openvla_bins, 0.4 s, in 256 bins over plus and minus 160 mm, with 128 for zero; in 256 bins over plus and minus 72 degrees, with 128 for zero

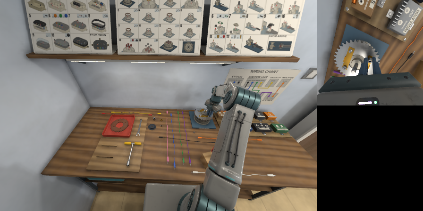R 405 73 909, 1 75 66, 46 58 -67, 12. Base. Head 2 41. Camera 760, 0 -75 -66

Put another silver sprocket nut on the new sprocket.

127 130 128 128 128 128 0 128 128 128 128 128
